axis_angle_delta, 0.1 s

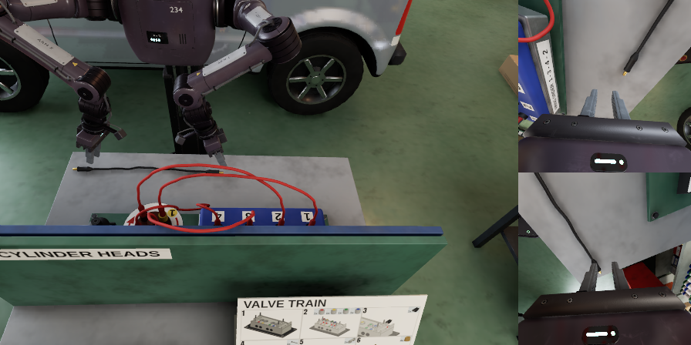R 407 -240 114, 12 -26 -96, 95 -24 18, 26. L 412 175 112, 13 35 -93, -96 -19 -20, 26. Base. Camera 1160 192 1001, -62 9 -78, 4 100 8

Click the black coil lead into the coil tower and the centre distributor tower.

right position: -2.0 -3.4 -2.7; rotation: -0.64 0.53 0.55 12.7
left position: -2.4 -2.9 -2.6; rotation: 0.64 0.52 -0.56 13.4
base: 0.0 0.0 0.0
